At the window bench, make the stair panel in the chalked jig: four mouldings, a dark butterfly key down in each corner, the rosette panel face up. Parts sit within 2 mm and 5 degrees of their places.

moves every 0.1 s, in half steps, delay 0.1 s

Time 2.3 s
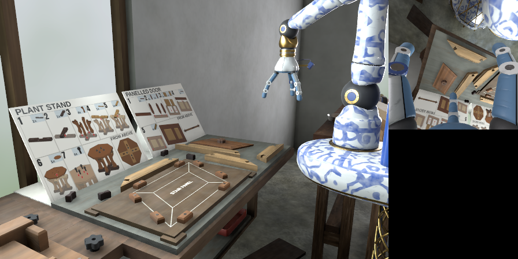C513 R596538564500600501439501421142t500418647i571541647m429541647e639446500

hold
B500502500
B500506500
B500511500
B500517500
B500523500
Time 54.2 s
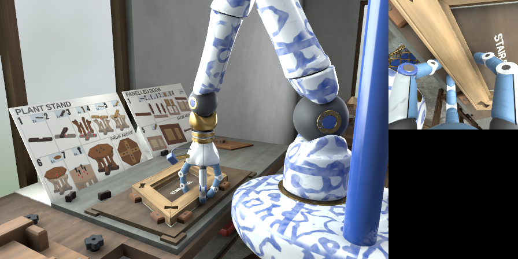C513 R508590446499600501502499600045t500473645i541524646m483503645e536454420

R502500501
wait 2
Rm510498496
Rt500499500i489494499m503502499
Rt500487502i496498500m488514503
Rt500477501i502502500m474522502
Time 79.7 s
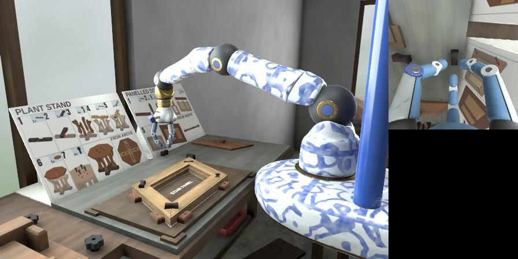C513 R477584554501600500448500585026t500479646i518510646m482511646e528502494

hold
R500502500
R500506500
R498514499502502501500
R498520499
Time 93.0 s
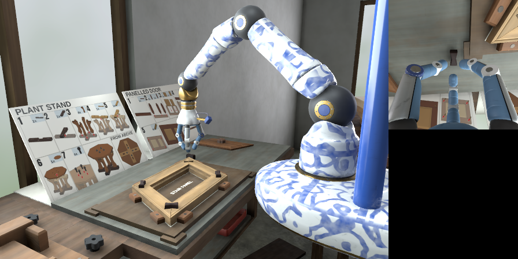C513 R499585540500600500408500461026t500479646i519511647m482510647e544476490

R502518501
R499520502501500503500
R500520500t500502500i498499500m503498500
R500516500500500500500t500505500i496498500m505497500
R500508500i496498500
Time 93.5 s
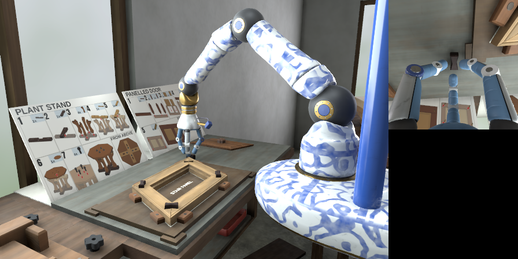C513 R499590540499600501408499461024t500480646i518510647m483510647e543478491

R500502500t500505500i496497500m505497500
Rt500505500i496497500m505497500
Rt500505500i495497500m505497500
Rt500505500i495498500m505497500
Rt500502498i496498497m505497497
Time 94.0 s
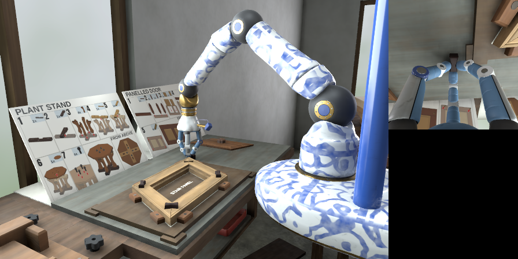C513 R499590540499600501408500461011t500487647i513507647m489506648e543478491

Rt500506496i491495494m510495494
Rt500510494i486492491m514492490
Ri487492492
Rm512493492
hold
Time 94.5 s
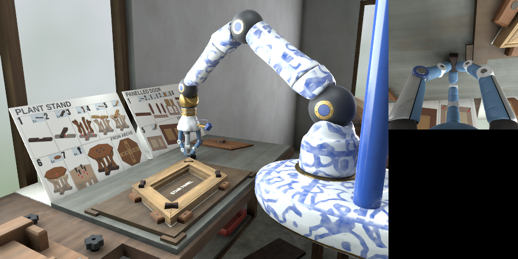C513 R499590540499600501408500461008t500488646i512507646m491505646e543478491

Rm511494493
R500494500
R501484498
R500464493500496500500
R498448483502490501500
R498446460501478503500t500510495i488491493
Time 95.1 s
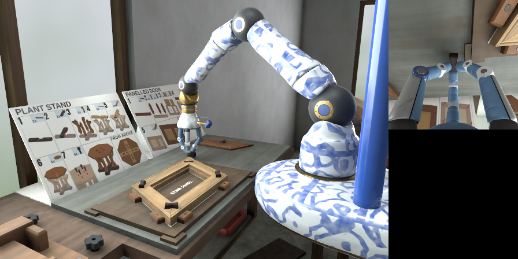C513 R499585539499600501409500459008t500488646i511507646m491505646e546474489

R497452438501464503500
R493470415502450504500
R491488403502444504500
R492500405502446504500
R493508420503452502500
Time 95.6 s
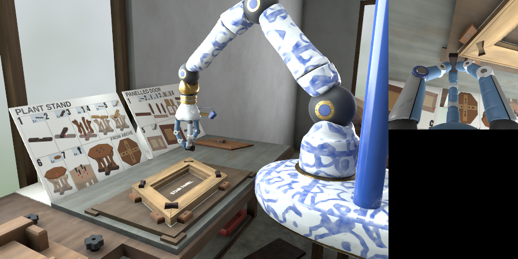C513 R497577519495600502432498426008t500488646i512506646m491505646e552463478

R495512444502466501500
R498514467500480500500
R499510486499492502500
R498504496
R500502500
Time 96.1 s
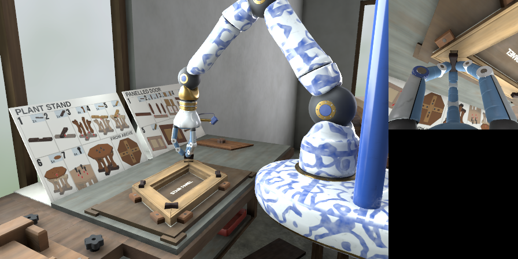C513 R496579508493600503451499413008t500488646i512506646m491505646e553462476

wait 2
Ri488490493m510493494
hold
R500504500499500497500
R501508498499500495500
R500508500
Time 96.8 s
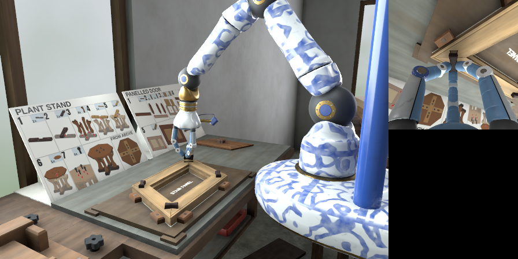C513 R496580508494600502451499413008t500487646i512506646m491505646e552463476

R500508500
R500506500
R500504500
R500502500501500498500
R500504500501500494500
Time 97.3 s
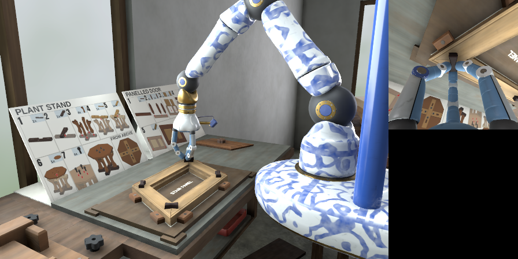C513 R496582508496600502451499413008t500487646i512506646m491505646e550463477

R497506501501500491500
R497508501501500491500t500511494i489490492m510494494
R498506499500500493500
R500504500500500496500
R500504500t500507497i493492495m505497498
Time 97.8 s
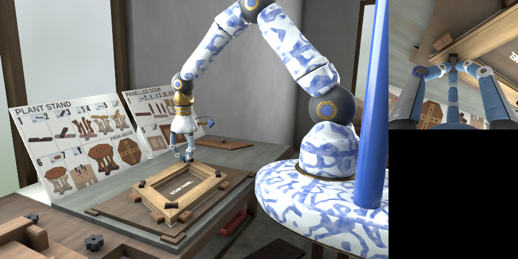C513 R496584508502600502451503413008t500487646i512506646m491505646e547466477

R500502500501500498500
Rt500508496m505496497
hold
Rt500507497i494494496m504497498
Rt500502499i498498499m501499499
Rt500499500i501500500m499500500
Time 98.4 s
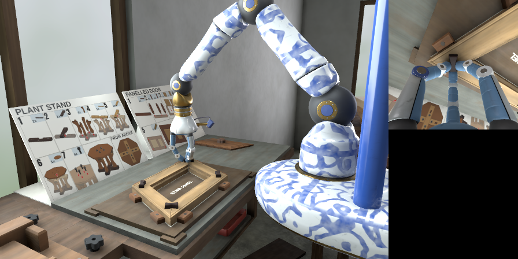C513 R496584508503600502451504413009t500487646i512506646m490505646e546466476

Rt500499500i501500500m499501500
Rt500498500i502501500m498501500
Rt500498500m498501500
Rt500495500i504502500m494503500
Rt500496500i503502500m494504500
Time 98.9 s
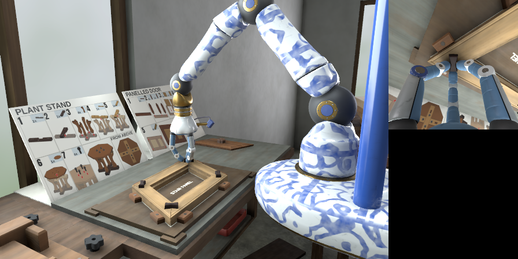C513 R496584508503600503451504413014t500484647i515508647m488506646e546466476

hold
hold
Ri500501500
R500498500
R500496500
hold
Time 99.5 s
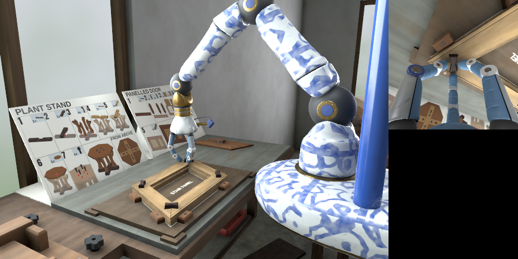C513 R496584508503600503451504413023t500480647i517510647m483510646e546466476

hold
hold
R500492500
R502484501
R505470507500504500500
R510460519499506502500t500497500i503501500m498501500
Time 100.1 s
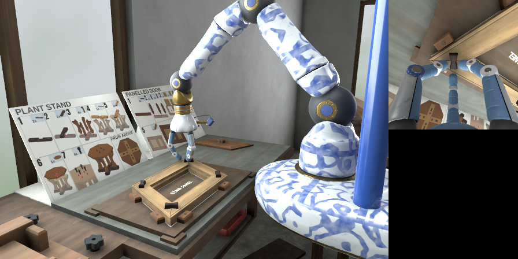C513 R496581508504600502450504413023t500480647i517510647m483510646e548464476

R521464544499512502500t500491500i508504500m493504500
R533476567500518500500t500487500i512507500m489507500e515498513
R543488589500524500500e513506526
R551496603499526502500e512512539
R555500613499528502500t500498500e513518549
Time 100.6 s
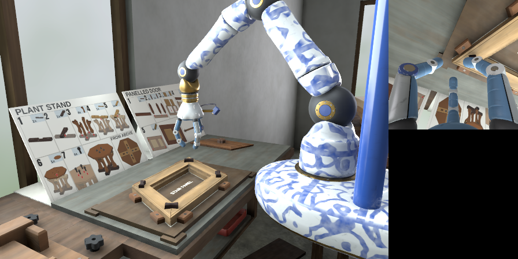C513 R505574525503600502437503422048t500468647i528516647m473516646e553464481

R556500615502528501500
R556500615502528501500m499500500
R556500615502528501500
R556504615501530503500
R557506614501530503500
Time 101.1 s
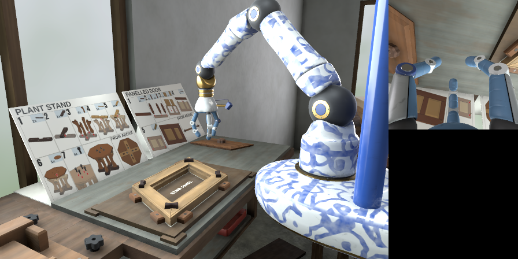C513 R520575556502600500419502442051t500467647i529517647m471517646e557473497

R554516610502528501500
R549526602502526501500
R541530586502522501500
R532528565502518501500
R517520538502510501500
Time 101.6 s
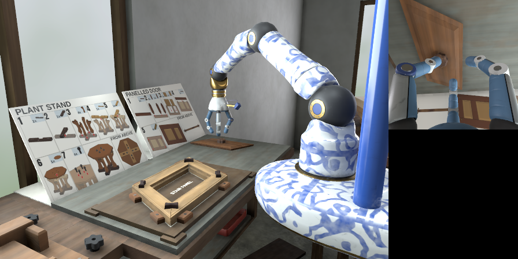C513 R534580583501600500407501463051t500467647i529517647m471517646e560490513

R508512518502504501500
hold
hold
hold
R500504500
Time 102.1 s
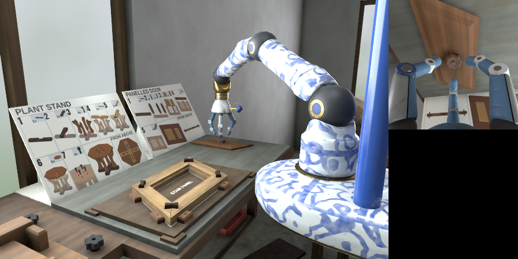C513 R535583587500600500406500466051t500467647i529517647m471517646e561492514

R501508498500502500500
R503516499
R503520499
R500524500
R500522500502500501500t500503500i498499500m502499500
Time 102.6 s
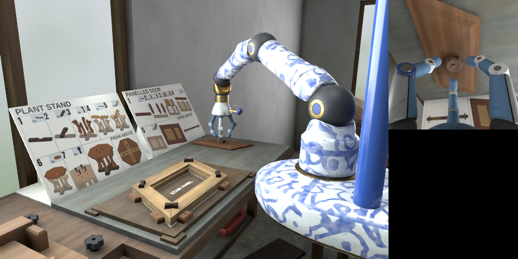C513 R536587587500600500406500467051t500467647i529517647m471517646e560494515

R500516500t500505500i496497500m504498500
R500508500t500505500
R500504500t500505500i496498500m504498500
Rt500505500i495498500m504498500
Rt500505500i495498500m504498500
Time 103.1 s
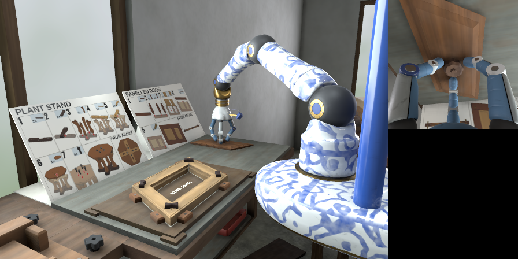C513 R536590587500600501406500467040t500473647i525514647m475514646e560494515

Rt500505500i496497500m504498500
Rt500505500i496497500m504498500
Rt500501500i499499500m501499500
Rt500507497i491495496m508495496
Rt500513494i483490491m517490492
Rt500518491i478487487m521487488
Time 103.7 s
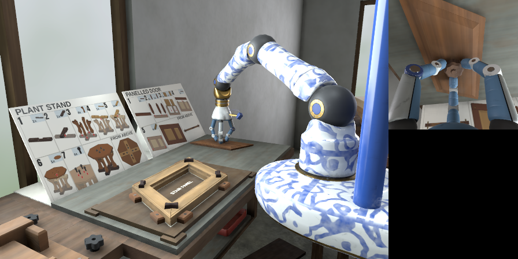C513 R536590587500600501406500467030t500478646i520512646m479512646e560494515

hold
Ri479488489
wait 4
R500496500
hold
hold
hold
R501492498
R501484498
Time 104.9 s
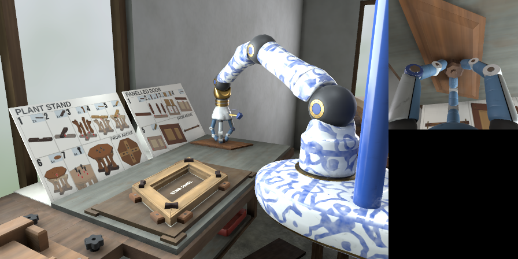C513 R536590587500600501406500467029t500479646i520512646m479512646e560494515

R499462495500502500500
R495442485500506500500
R489430463500514500500
R482432443500522500500
R473448420499530502500
